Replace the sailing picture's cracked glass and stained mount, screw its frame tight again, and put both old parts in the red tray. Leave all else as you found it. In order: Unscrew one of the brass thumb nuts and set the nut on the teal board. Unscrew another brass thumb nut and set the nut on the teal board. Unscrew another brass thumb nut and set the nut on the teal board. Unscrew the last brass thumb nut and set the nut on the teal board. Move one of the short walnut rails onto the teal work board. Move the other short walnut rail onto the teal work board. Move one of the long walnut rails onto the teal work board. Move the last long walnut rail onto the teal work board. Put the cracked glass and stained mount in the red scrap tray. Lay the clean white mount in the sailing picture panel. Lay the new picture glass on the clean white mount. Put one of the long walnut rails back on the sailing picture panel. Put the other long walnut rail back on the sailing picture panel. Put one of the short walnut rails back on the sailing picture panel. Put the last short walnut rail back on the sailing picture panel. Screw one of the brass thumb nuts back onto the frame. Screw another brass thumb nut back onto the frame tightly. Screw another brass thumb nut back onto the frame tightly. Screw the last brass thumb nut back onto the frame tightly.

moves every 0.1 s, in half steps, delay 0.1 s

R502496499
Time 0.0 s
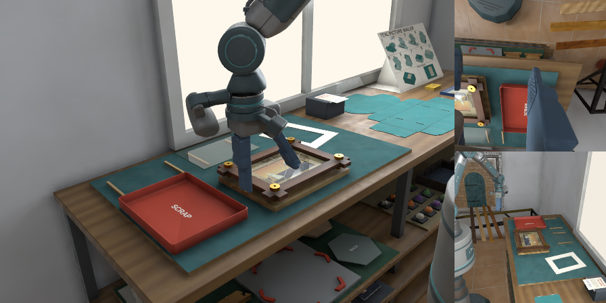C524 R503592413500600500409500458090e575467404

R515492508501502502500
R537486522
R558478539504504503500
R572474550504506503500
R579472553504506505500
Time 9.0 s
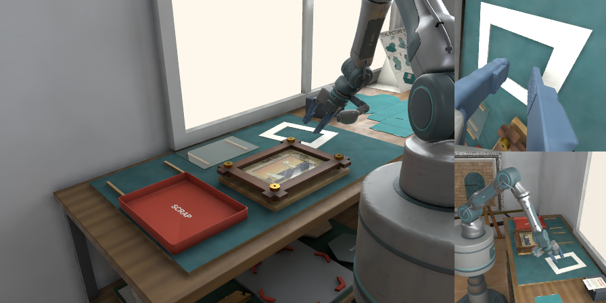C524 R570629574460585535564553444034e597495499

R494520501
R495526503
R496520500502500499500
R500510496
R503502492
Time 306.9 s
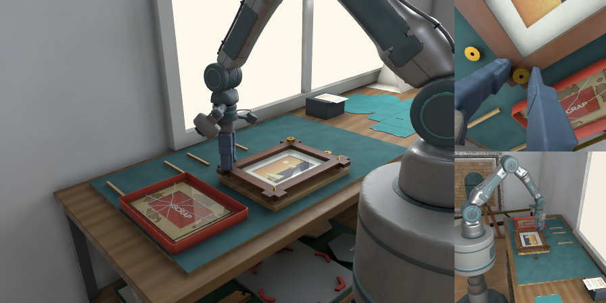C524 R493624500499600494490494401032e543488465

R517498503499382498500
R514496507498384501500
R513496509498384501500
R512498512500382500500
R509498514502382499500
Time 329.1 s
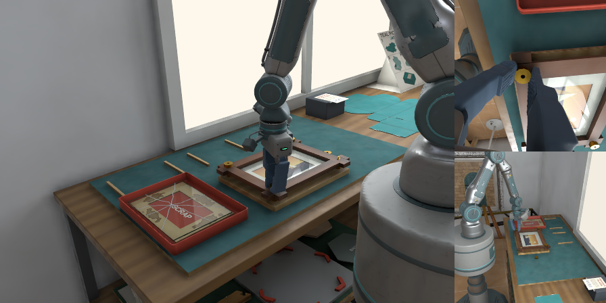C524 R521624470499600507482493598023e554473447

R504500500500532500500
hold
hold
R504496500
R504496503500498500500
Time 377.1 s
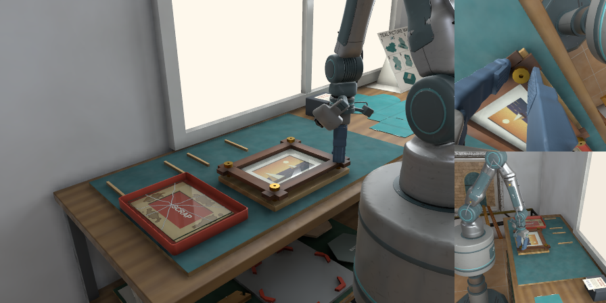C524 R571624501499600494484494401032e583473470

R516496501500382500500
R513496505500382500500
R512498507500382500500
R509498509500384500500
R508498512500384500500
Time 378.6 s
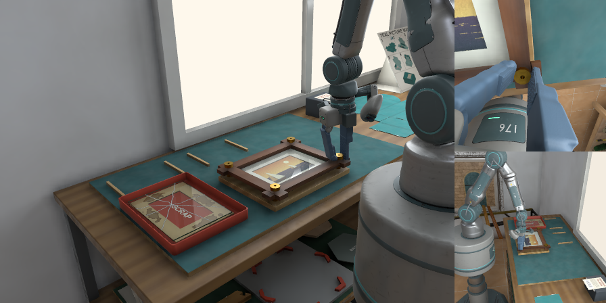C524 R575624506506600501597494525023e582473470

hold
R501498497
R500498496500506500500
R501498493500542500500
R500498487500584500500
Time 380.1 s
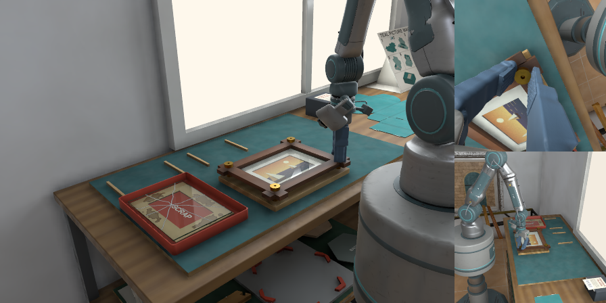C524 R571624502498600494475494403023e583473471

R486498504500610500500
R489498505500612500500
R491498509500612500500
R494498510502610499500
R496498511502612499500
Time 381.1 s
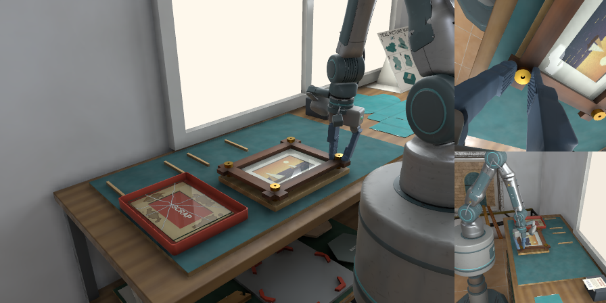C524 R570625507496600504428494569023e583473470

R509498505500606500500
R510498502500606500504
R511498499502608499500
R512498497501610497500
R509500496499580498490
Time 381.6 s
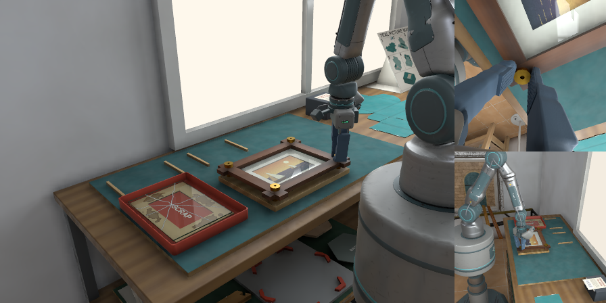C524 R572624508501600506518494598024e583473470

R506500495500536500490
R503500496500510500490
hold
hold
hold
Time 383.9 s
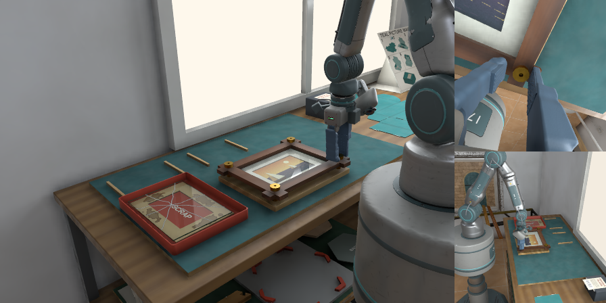C524 R575622508504600504571494570038e583472469

R488444488500460500500
R481450483498436501500
R474454479498418501500
R471456476498410501507
R470456474498408501500
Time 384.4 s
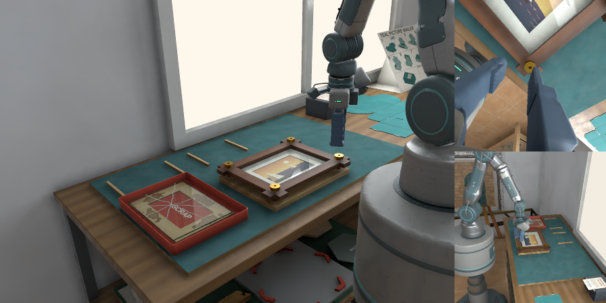C524 R570609504502600505526495596038e586466454

R470456474496406500512
R471456476496406500500
R471456476497406499506
R472456473497406499500
R472454473497406499507
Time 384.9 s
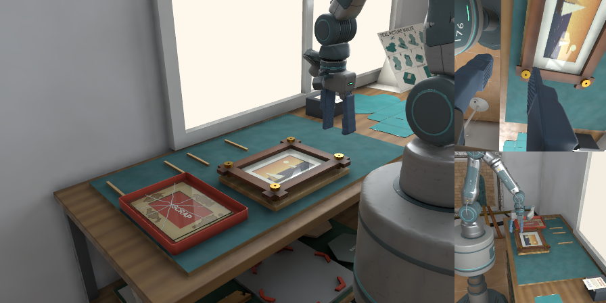C524 R561596497499600503435498576057e589461439

R473456475497408499500
R473456475497408499506
R473456475497406499500
R473458475497410499500
R474460477498416501500
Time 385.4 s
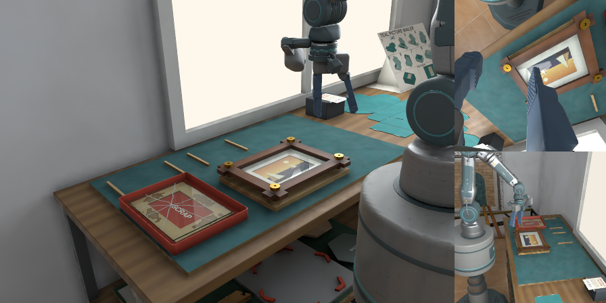C524 R553584490500600501400500499070e593460429

R482470484498436501500
R494486492500470500500
R501496497
hold
hold
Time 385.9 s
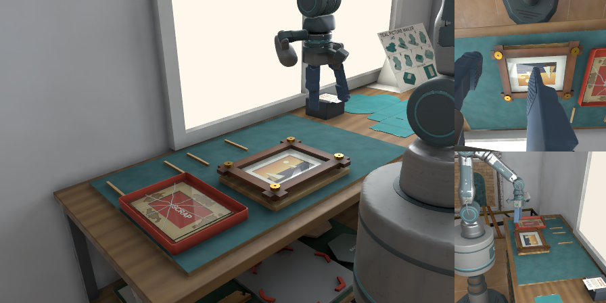C524 R551581488500600501405500470070e594460427

hold
hold
hold
hold
hold
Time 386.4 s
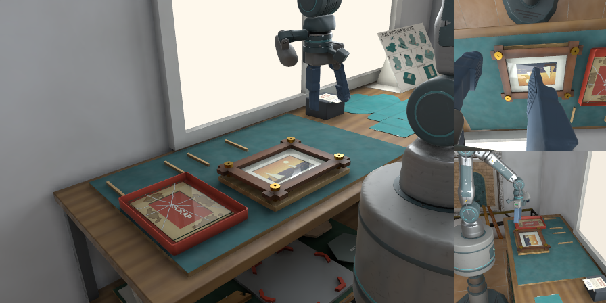C524 R551581488500600500404500470070e594460427

hold
hold
hold
hold
hold
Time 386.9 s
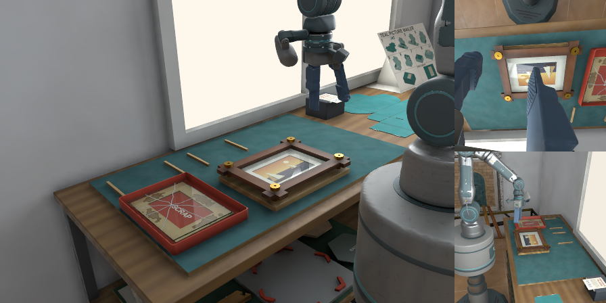C524 R551581488500600500404500470070e594460427

done
